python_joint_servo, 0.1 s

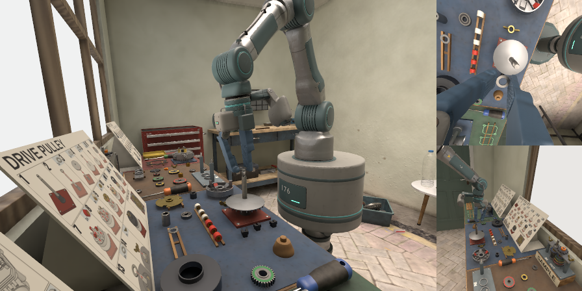R joints -18 23 107 3 56 -68, 489 162 155, -11 1 -99, -99 11 11, 24. Torso joints 181. Base. Camera 789 606 300, -44 -88 -16, -89 46 -5
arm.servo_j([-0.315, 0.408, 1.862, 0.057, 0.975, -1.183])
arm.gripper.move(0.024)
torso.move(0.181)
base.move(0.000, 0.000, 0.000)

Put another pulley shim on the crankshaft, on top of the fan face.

arm.servo_j([-0.320, 0.373, 1.920, 0.060, 0.960, -1.181])
arm.gripper.move(0.016)
